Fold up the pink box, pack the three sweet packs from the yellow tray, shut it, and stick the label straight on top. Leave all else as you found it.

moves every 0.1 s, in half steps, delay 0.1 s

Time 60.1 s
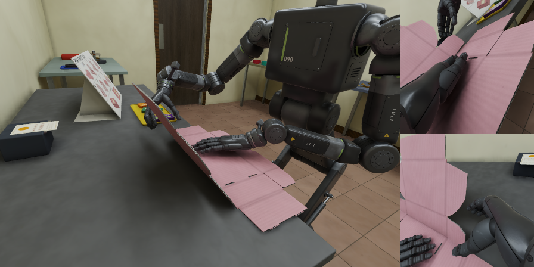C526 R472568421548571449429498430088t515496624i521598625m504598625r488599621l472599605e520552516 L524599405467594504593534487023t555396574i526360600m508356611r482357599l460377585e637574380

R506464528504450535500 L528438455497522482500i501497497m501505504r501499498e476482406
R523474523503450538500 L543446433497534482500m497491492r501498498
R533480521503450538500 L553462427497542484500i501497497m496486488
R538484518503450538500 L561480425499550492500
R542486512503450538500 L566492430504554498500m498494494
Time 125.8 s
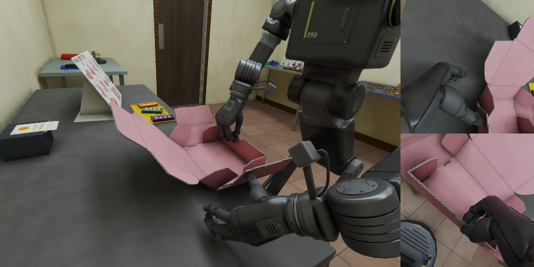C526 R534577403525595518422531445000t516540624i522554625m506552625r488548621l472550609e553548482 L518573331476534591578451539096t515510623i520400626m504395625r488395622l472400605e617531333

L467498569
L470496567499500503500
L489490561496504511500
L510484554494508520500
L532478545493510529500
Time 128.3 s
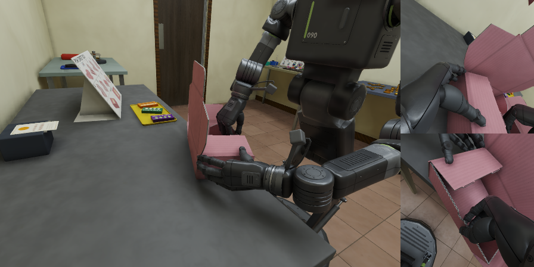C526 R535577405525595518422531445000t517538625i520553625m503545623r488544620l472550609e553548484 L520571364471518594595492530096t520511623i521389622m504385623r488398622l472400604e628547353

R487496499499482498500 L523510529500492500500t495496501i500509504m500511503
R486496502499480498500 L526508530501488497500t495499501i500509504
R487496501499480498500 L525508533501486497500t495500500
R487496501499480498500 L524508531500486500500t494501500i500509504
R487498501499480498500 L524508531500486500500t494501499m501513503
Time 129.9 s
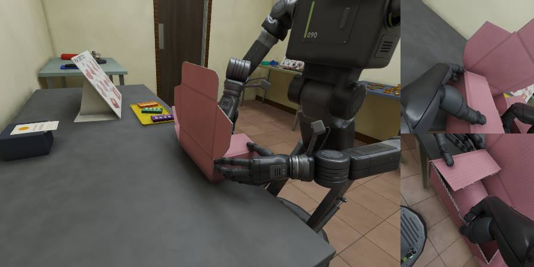C526 R531577410518595525445531423000t518538625i520553625m503545623r488544620l472550609e547545491 L530572368442518580580492560096t521510624i521387621m503382622r487398622l472399604e652551363

L501508522499484492500t494501500m501512503
R499498492 L500508520499482494500t494499500i500508503m500512502r500496500l500497499
L498508516499482494500m500510502r500496500
L495508513499480494500
L494506511499480492500
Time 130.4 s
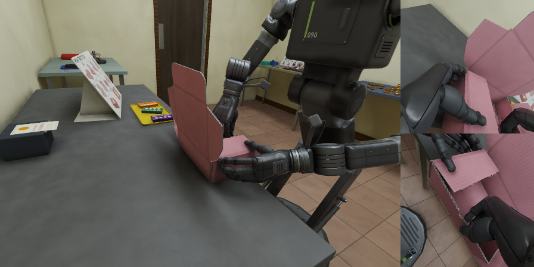C526 R530577409518595525444531423000t518539624i520553625m503545623r488544620l472550609e546545491 L530572369432521570570489571096t521511623i522391623m504391624r487396622l472398604e656551365

Rt503539477i499479489m502495496 L496506511499480494500
L497508508499486494500
hold
Rt501538478m501493495
hold
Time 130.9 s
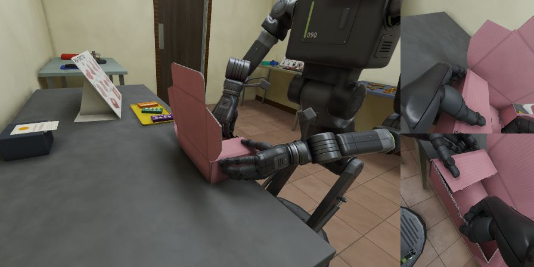C526 R530577409518595525444531423000t519540624i521555625m504547623r488544620l472550609e546545490 L529572370424524561559487579096t519511623i522394624m504395625r487395622l473398604e655554381

hold
R491500489502498499500 L489506496e494500481
R480500480502496499500 L481506486500498500500e486500469
R473500473 L473506479e479500472
R472500471501496497500 L473508479499498498500e475500483
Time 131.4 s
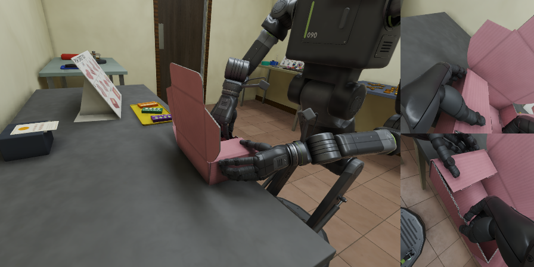C526 R528577407517595525445530422000t519540624i521555625m503546622r488544620l472550609e545544487 L527572367424524560559487580096t519511623i522394624m504395625r487395622l473398604e653554377

R473500473501496497500 L473506479499498498500e476500480
R476500475502496499500 L477506482499498498500e481498476
R484500483502496499500 L483506490e486500482
Le494500492
hold
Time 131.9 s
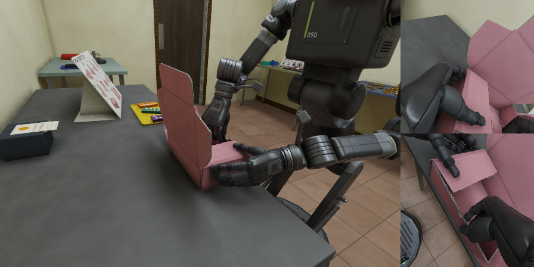C526 R522577402517595526447531421000t519540624i521555625m503546622r488544620l472550609e542542483 L522572362423524559557487581096t519511623i522394624m504395625r487395622l473398604e649554373

hold
Rt500529486i498482492m502495498
Rt499510496i499494497m501499499
Rt499500500i499500500m500501500l500501500
Rt498500500i498501500m499502500r500502500l500502500
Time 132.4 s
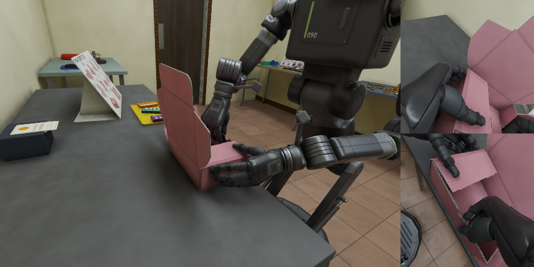C526 R522577402517595526447531421000t520537625i522555625m504546622r488544620l472550609e542542483 L522572362423524559557487581096t519511623i522394624m504395625r487395622l473398604e649554372

Rt499500499i500502500m499503500r500503500l500503500
Rt500500499i500503500m499503500r500503500l500503500
Rt499497499i500507500m498508501r500508501l500506500
Rt497490500i500514500m499513502r499520503l500514500
Rt497484500i500516500m500517502r499521503l500517500
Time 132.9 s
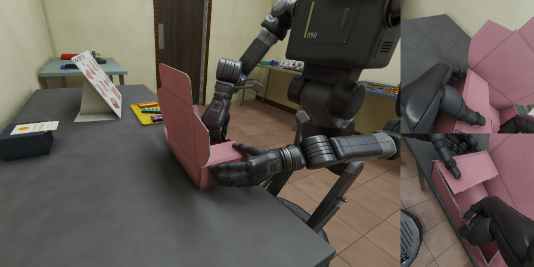C526 R522577401517595526447531421013t518532624i521563625m502556623r488555621l473559609e542542483 L522573363423524559558487581096t519511623i522395624m504396625r487395622l473398604e649554373

Rt497482500i500516500m500516501r499519501l500519500
Rt498481499i500513500m501517501r500517499l500513500
Rt499491500i500507500m502514501r500513499l500510500
Rt499497500m502509501l500507500
Rt500502500
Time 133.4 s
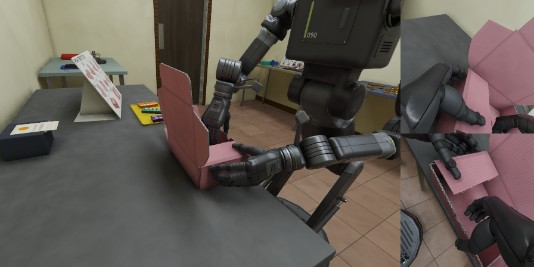C526 R522577401517595526447532421055t515511624i521581625m504580625r487581621l473582610e542542483 L522573363423524559557487581096t519511623i521395624m504396625r487395622l473398604e649554373

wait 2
R500498500498502501500
R501492502494516507500
R501484502490532513500
R502478504486542517500
R502474504485546520500
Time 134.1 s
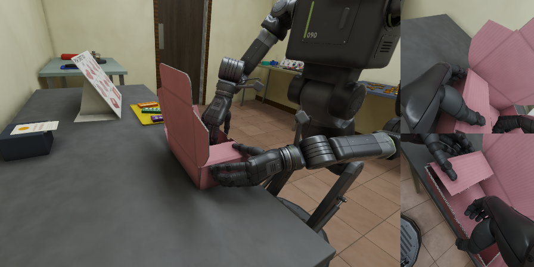C526 R522575401515597520435525428054t515512624i521581625m504581625r487582621l473584610e546544484 L522573363423524559557487581096t519511623i521395624m504396625r487395622l473398604e649554373

R502470504483544521500
R502462504481540521500
R495452504482522519500
R490440507486504517500
R477440512491478510500e466480532
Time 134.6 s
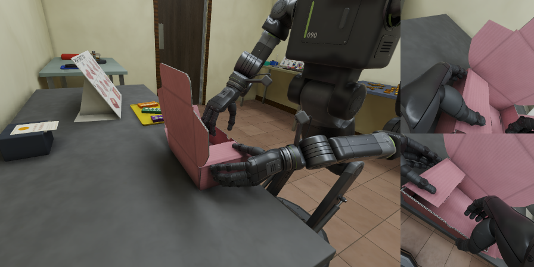C526 R522568402503600502414504449054t515512624i521581625m504581625r487582621l473584610e551548486 L522573363423524559558487581096t519511623i521396624m504396625r487395622l473398604e649554373

R467448519496460506500e449468548
R460460524497448503500
R462468527498446501500
R460474533498448501500
R454478540496448502500
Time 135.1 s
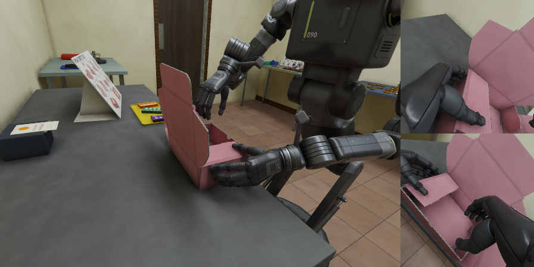C526 R515556406498600497435496424054t515512624i521581625m504581625r487582621l473584610e541540497 L522573363423524559558487581096t519511623i521396624m504396625r487395622l473398604e649554373

R449488557494450502500
R443494575494454501500
R439500590494458501500
R437500595492462501500
R438502599492464501500
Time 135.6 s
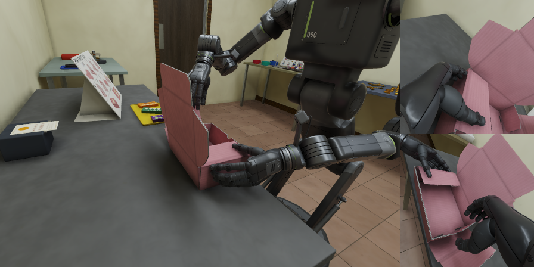C526 R501553421498600493471492405054t515512624i521581625m504581625r487582621l473584610e534527518 L522573363423524559558487581096t519511623i521396624m504396625r487395622l473398604e649554373

R440502598491468500500
R437502597489466500500e508470543
R438502592487466499500e505484522
R443510575480462500500
R448520551475460498500
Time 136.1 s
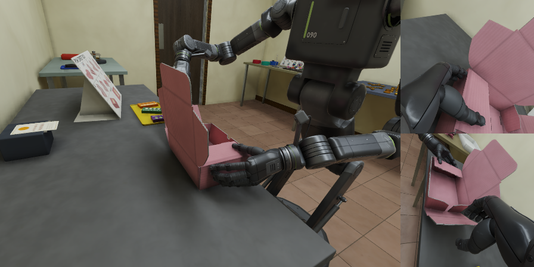C526 R484554448501598482502482402054t515512624i521581625m504581625r487582621l473584610e535517532 L522573363423524559558487581096t519511623i521396624m504396625r487395622l473398604e649554373

R460554518469466498500
R469586494467474495500
R481600482471482493500
R485588480476488495500
R493554488486494497500 L501502497
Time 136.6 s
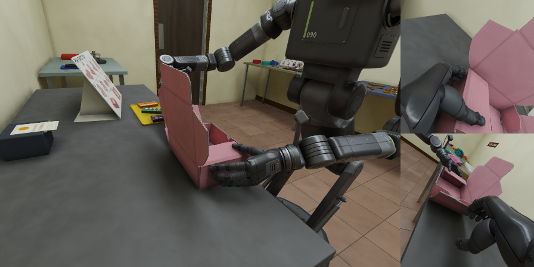C526 R476570449512590458523456413054t515512624i521581625m504581625r487582621l473584610e531526514 L522573363423524559558487581096t519511623i521396625m504396625r487395622l473398604e649554373

hold
hold
hold
R502500499
R509494496501502502500 L500502500
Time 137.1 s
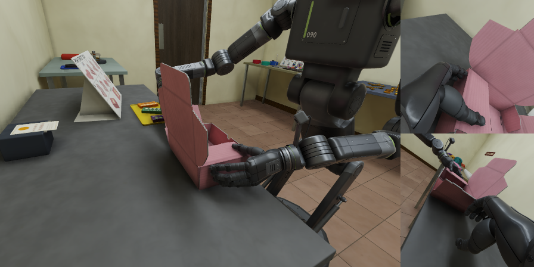C526 R475575448513588454524452415054t515512624i521581625m504581625r487582621l473584610e530527511 L522573363423524559557486581096t519511623i521396625m504396625r487395622l473398604e649554373

R526484491501506502500 L498506501
R538468481
R536458467502502499500 L500504500
R528452453
R524456446504498500500
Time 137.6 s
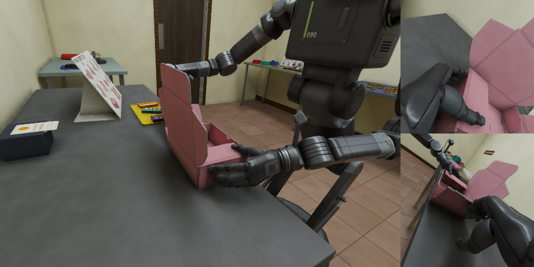C526 R482569444512589455522454414054t515512624i521581625m504581625r487582621l473584610e535529517 L522574364423524559558487581096t519511623i521396625m504396625r487395622l473398604e649554372

R525464441505494502500
R527474436505492502500e486496482
R528484433505488502500
R528490433508486503500
R528494433515484504500m500501500
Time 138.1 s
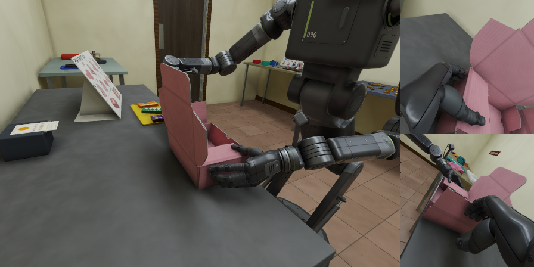C526 R488563429513591460529458414054t515512624i521581625m504581625r487582621l473584610e532528512 L522574363423524559557486581096t519511623i521396625m504396625r487395622l473398604e649554372

R528496433526484509500
R525502437530484513500
R521512443530484513500
R517524453526484515500
R513536464525482513500m500502500
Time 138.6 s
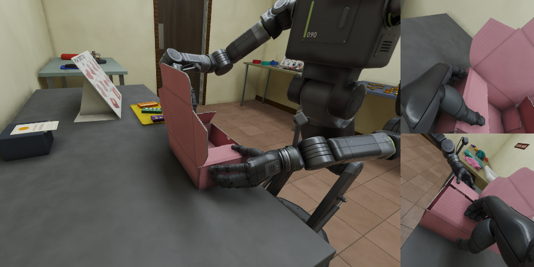C526 R494564415509598482543480412052t515512624i521579625m504580625r487582621l473584610e525526499 L522574363423524559557486581096t519510623i521396624m504396625r487395622l473398604e649553372

R510542472523482512500i500503501
R506546480517486510500
R508544488513490510500
R511538495509496507500i499501500m500502500
R513526499m500502501
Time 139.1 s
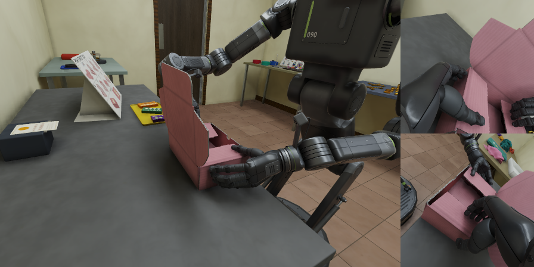C526 R495574410501600498555498416054t515512624i521582626m504582625r487582621l473584610e524526491 L522574363423524559557486581096t519510623i521396624m504396625r487395622l473398604e649554372

R509514500 L501500502
hold
R500502500m500499500
Ri501500500
Rm500498500
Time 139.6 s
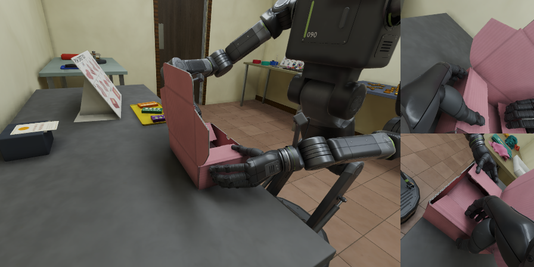C526 R497577410500600499555499416055t515512624i520582626m504583626r487582621l473584610e525526491 L522574363423524559558486581096t519510623i521396625m504396625r487395622l473398604e649554372

hold
Rt500503500m500499500r500497500l500499500
R499506503t500505501m500500499r500495500l500497500
R498512505501502502500r500495500
R496516506t500504500r500495500l500497500
R497516508t500504500m500500501r500495500l500497500
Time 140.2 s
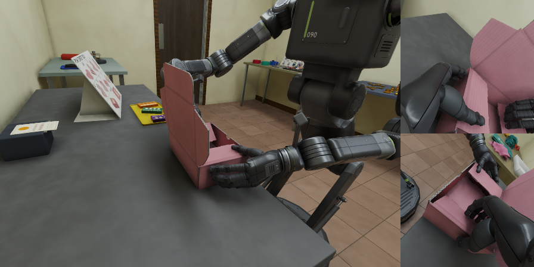C526 R496578410500600499554499416051t515516625i521581625m504583625r487577621l473581610e525527491 L522574363423524559558486581096t519510623i521396625m504396625r487395622l473398604e649554372

R497518508t500504500r500495500l500497500
R497518508t500504500r500495500l500497500
R494518507t499504500r500501500l500497500
R494516507t499504500l500497500 Lt496500500
R495512509t500504500l500497500 Lt495500500
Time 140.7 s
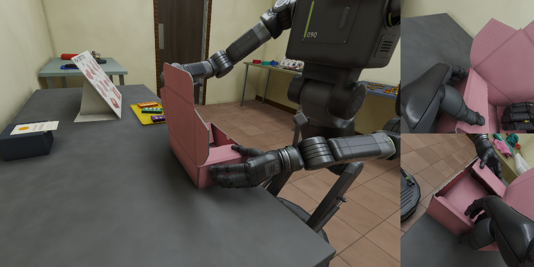C526 R496582411500600500554500416045t515522625i521582626m504583626r487571621l473576610e525527491 L522574363423524559558486581096t519510623i521396625m504396625r487395622l473398604e649554372

R497508508t500504500l500497500
R495504509t500505500l500496500 Lt494500500
R494502507t500505500l500496500
R495500509t500504500l500496500 Lt494499499
R494500507t500504500l500495500
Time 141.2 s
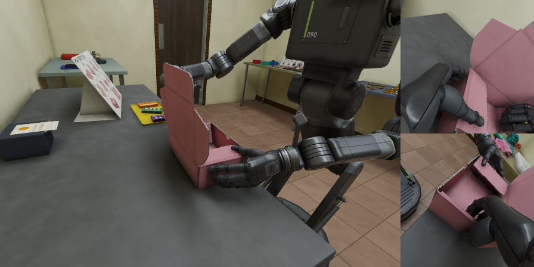C526 R495583413500600500554500416038t515530625i521582626m504583626r487574621l473570610e526528491 L522574363423524559557486581096t516511624i521396625m504396625r487395622l473398604e649554373

R494500507t500504500l500495500
R496500506t500507497i500496499m500497499r500502500l500510500
Rt502522491i499487498m500492498
Rt504533483i499479497m500489498r500498500
Rt505532483i499478496m500490498r501495499l500501499 Lt497498500
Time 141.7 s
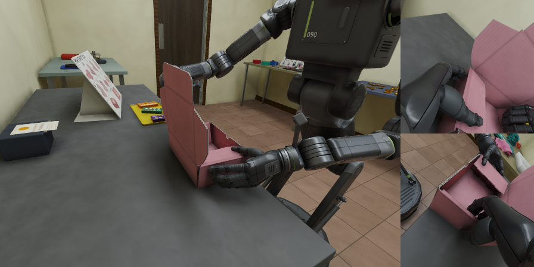C526 R494584414500600500554500416028t515537623i521580625m504579625r487576621l473576610e526527492 L522574363423525559557486581096t514510623i521396625m504396625r487395622l473398604e649554373

Rt504527486i499477496m500490498r501495499l499500500 Lt498496500
Rt504526486i500479495m500491498r500495499l500499500
Rt505524487i500482495m500494499l500498500 L500500504500500500500t499497501
Rt505523488i500484495m500495499r500497500l500499500 Lt499499501
Rt504522488i499483495r500497500l500499500 Li500504501
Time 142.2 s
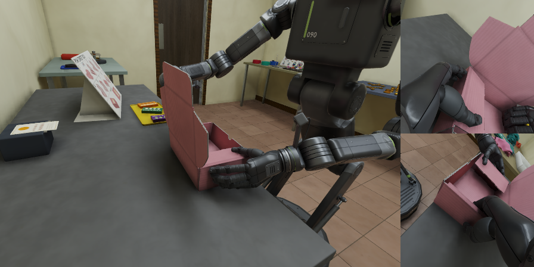C526 R493584415500600500554500416004t516549619i521569624m504568623r488569620l473576609e526527492 L522574363423525558557486581096t514507623i521393624m504395625r487395622l473398604e649554373

Rt504523488m500495499l500498500 L500498504t499499500i499505501
Rt504523487i499482494m500494498r500498500 Li499507502
Ri499481494r500498500 Li499508503
R500498500500500500500t504524487m501493498r500497500l500498500 L500498500500500500500t499499500i500510503
Li500512503
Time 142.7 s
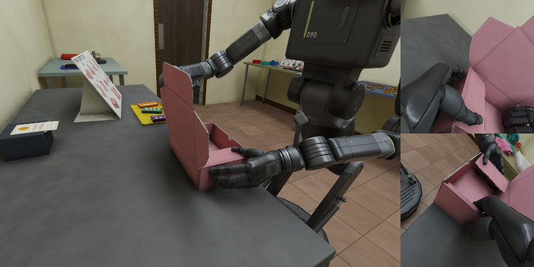C526 R493584415500600500554500416004t516550620i521569624m504568623r488566620l473574609e526527492 L522574363422525558557486581096t515507623i521394624m504395625r487395622l473398604e649554373

Ri499480494r500497500l500498500
Rt504524486m500492497r500496499l500498500 Li500509502
Li500509502
Li500510502
Ri500479493m500491497r501496499l500498500 Li500511502
hold
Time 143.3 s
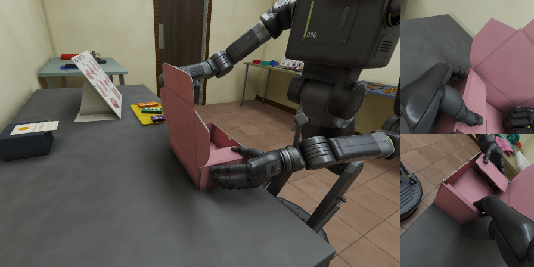C526 R493584415500600500554500416003t515549621i521568625m504567624r487565621l473571609e526527492 L522574362422525558556486582095t516508623i521400626m504396625r487395622l473398604e649554374

R504494494 L501500506
R507492491i498480493l500498500 L500500509501504502500i500510502
R509492490
L498500510
L498500510500504500500
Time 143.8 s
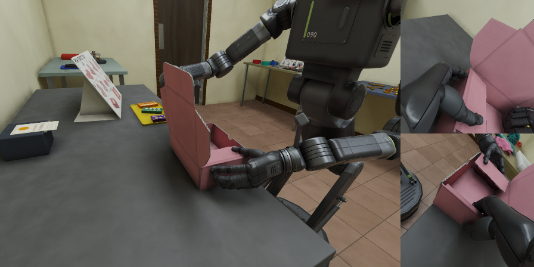C526 R494584415500600501554501416003t515548622i520567625m504566624r488564621l473568609e526527492 L522574362422524558556486581095t516508623i521400626m504396625r487395622l473398604e649554373

R503494492497500499500 Lt497498500
hold
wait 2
Rt504525486i500482494m501492496r500497499l500499500
hold
hold
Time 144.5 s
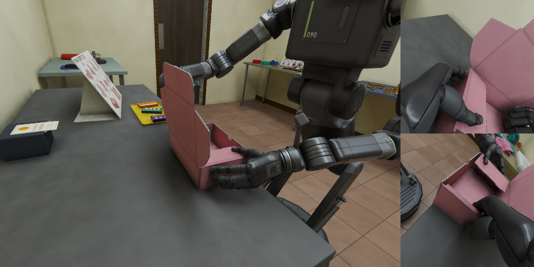C526 R494584415500600501554500416003t516548622i521567625m504566624r488564621l473568609e526528492 L522574362422524558557487581094t516507623i521399625m504396625r487395622l473398604e649554372

hold
hold
hold
Lt497498500
hold
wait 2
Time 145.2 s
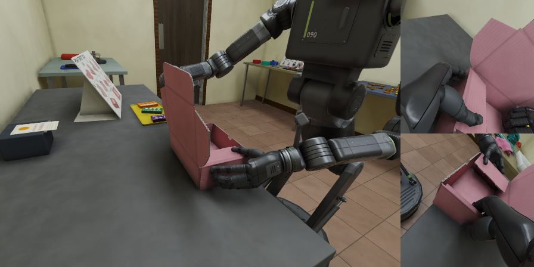C526 R494584415500600500554500416004t516548622i521567625m505566623r488564621l473567609e526528492 L522574362422524558557487581094t516507623i521399625m504396625r487395622l473398604e649554373

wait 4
Rt503525486m500491495r500497499l500501500
hold
Lt496498500
hold
Rl500499500
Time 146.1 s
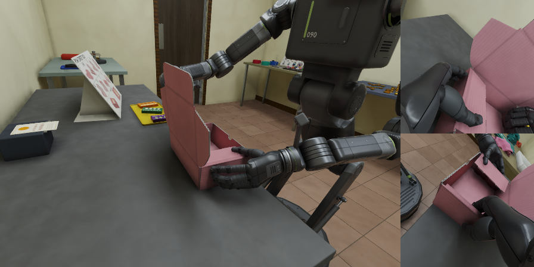C526 R494584415500600501554500416003t516548622i521567625m504565623r488564621l473568609e526528492 L522574362422524558557487581094t515507623i521399625m504396625r487395622l473398604e649554373

hold
hold
Lt498499500
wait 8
Rm500491495r500496498l499501500
hold
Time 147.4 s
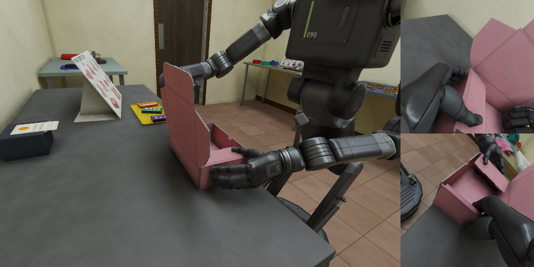C526 R494584415500600501554500416003t516548622i521567625m504565623r488564620l473567609e526528492 L522574362422524558557487581094t515507623i521399625m504396625r487395622l473398604e649554373

Li500511502
hold
Lt499499500
hold
hold
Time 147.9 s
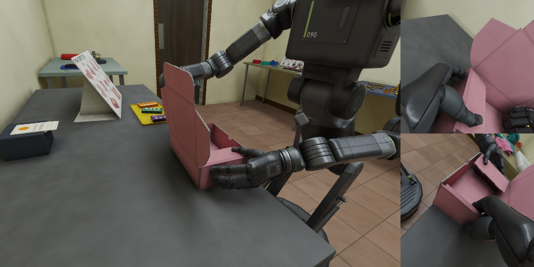C526 R494584415500600501554500416003t516547622i521567625m504565623r487563620l472568609e526527492 L522574362422524558557487581094t515507623i521399625m504396625r487395622l473398604e649554373

L499498507500504500500
L498484496497510499500
L500466485495518498500
R503494492 L503456471490522498500
L506454463488524498500t498499501
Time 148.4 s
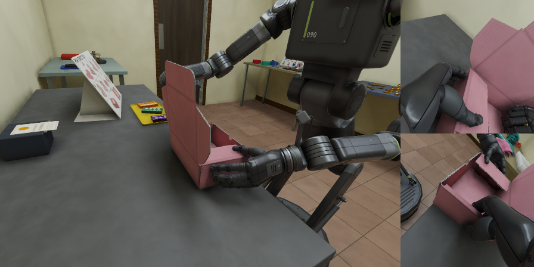C526 R494584415500600500554500416003t516548622i521567625m504565622r487563620l472568609e526527492 L522571361425526561560487579093t516507623i520402626m504396625r487395622l473398604e649552368

L512456451487524499500
L517458443485526500500t499501500i500492499
Rt503526486i499481493m500489495r501496498l501497500 L523466431485528500500i500487498e502438399
L524470420487530501500t500503500i500489498
L526472410489534500500t501503500m500499500
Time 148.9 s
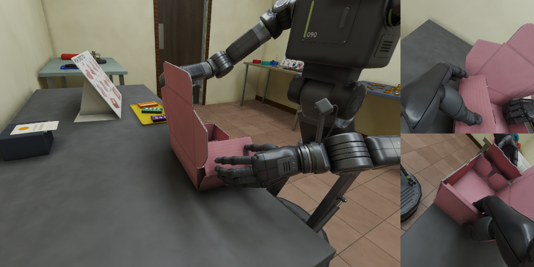C526 R494583414500600500554500416003t516548622i521567625m504565622r488563620l473566609e526527491 L527562347442535573577495564095t514507623i521399626m504396625r487395622l473398604e650538338

Rl500501500 L526470408488536503500i500498499
L525468422486536502500
L523468438484536498500i500499500
R497496499500498500500 L524466450481534495500
R495496498 L524464459478534494500
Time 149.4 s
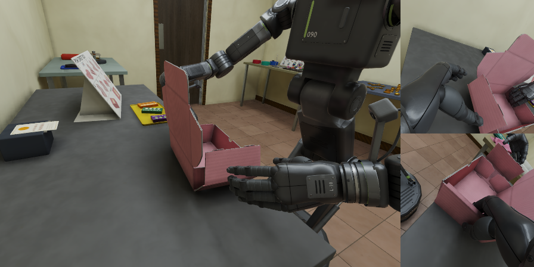C526 R494584414500600500554500416003t516548622i521568625m503565622r488563619l473567609e526527491 L533555328465544583592501538096t515510623i521395625m504395625r487395622l473398604e642530329

R492496497500496500500 L524464470475532493500
R492498497498494501500 L522464480475530493500
R489498496498494501500 L522464490473528492500
R489498496500494500500 L522466499473524492500
L514476503482514495500
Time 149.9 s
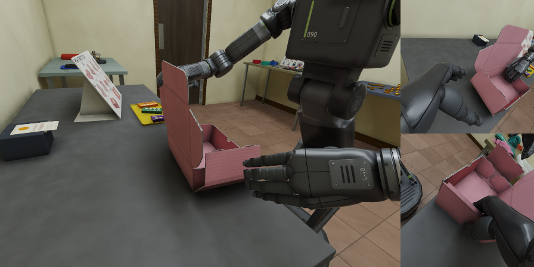C526 R492583412500600500557500418003t516548622i521568625m503565622r488563619l473567609e525526488 L539549321487561578599501515096t515510623i521396625m504395625r487395622l473398604e638522322

L505490502493506499500
hold
hold
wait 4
R503498503
hold
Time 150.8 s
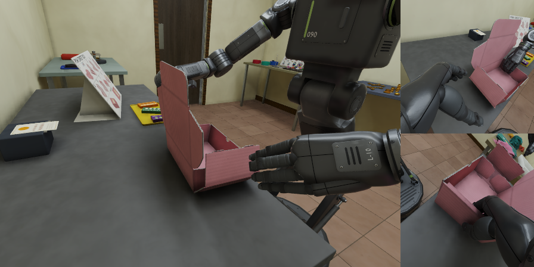C526 R491583412500600500558500419003t516548622i521568625m503565622r488563619l473567609e524526487 L541546321494567574600500508096t515510623i521396625m504395625r487395622l473398604e638520320

hold
hold
L508492534487502499500t500491501i500506501m500506500r500505500l500505503
L516488567471506499500t500485501i500512501m500511500r500511500l500509504
R501496502 L522484602460508498500t500486501i500512500m500512500r500511500l500510505
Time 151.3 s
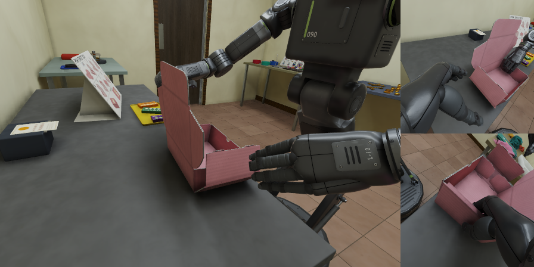C526 R491584412500600500558500419003t516548622i521568625m503565622r488563619l473567609e524526487 L542546324495571570600500507090t515505624i521400626m504399625r487398622l473402606e642519319

R501496502498500501500 L519488614455506498500t500489500i500510499m500512500r500511500
L506494619456502495500t500495500i500508500m500506500r500510500l499505501
L493502621458498494500t500497500i500505500m500505500r500504500
L483512621461494495500t500497500i500501500m500501500r500503500l500502500
L478520616463490496500t500490500i500503500m500502500
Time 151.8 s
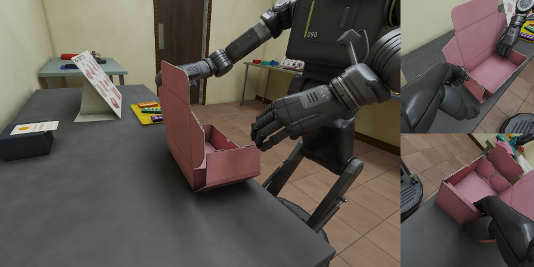C526 R491583412500600500558500419003t516548622i521568625m503565622r488563619l473567609e524526487 L544546351499591540600498505062t515491625i521415625m504413625r488413622l472413609e642519319

Rt502525486i500479493r500497499 L475524613467488495500t499500500i500501500m500501500
L472524612471490493500t500503500m500503500
L468522608476492489500m500502500
L466520607481494486500
L464516607486494482500
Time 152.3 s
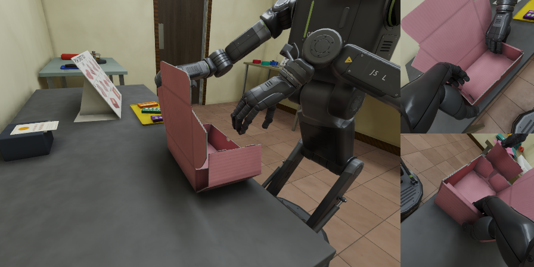C526 R491583412500600500558500419003t516548622i522568625m503565623r488563619l473567609e524526487 L537553377504599517599494514059t515490625i521416625m504415625r488415622l473413609e618530333

L462512608487496480500
L458510610489496479500e382498586
L457510608489496481500e387476575
L458516605491496484500e403474577
L460522598493498490500e424482581
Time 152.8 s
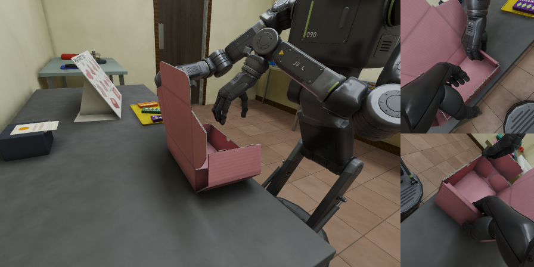C526 R491583412500600500558500419003t516548622i522568625m503565623r488563619l473567609e524526487 L527556404520598507596479519060t515491625i521416625m504415625r488415622l473413609e591529353

L465532576
L474534551
L486526523
hold
hold
